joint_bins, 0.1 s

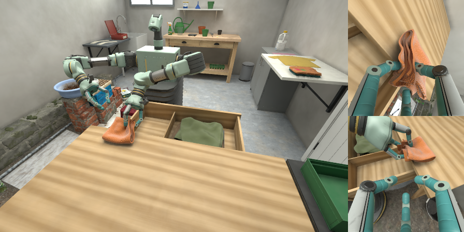R joints 92 56 -83 105 -83 61 -103, 539 -145 935, 26 72 -64, 71 -60 -38, 44, tips 0 -30 147, 26 15 147, -26 15 147. L joints 109 17 -113 111 -155 84 78, 603 23 884, 75 -6 -66, 65 -6 75, 26, tips 0 21 145, 19 -10 145, -19 -10 145. Torso joints 209. Base. Camera 1144 382 1358, -80 -19 -57, -24 97 1

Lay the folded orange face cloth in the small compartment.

128 128 128 128 128 128 128 78 128 128 128 128 128 128 128 128 128 128 128 128 128 128 128 128 14 128 128 128 127 129 128 129 128 128 128 128 128 128
